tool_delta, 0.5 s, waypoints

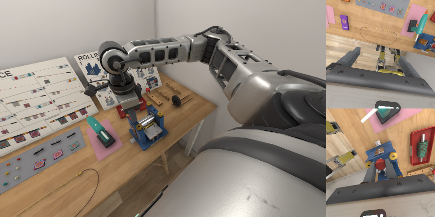R -115 310 262, 0 100 0, -50 0 87, 26. L -353 115 18, 0 100 0, 76 0 64, 110. Base. Head -40 46. Camera 466, 0 72 69, 100 0 0

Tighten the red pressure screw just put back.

R500500500500500624474 L500500500 B500500500
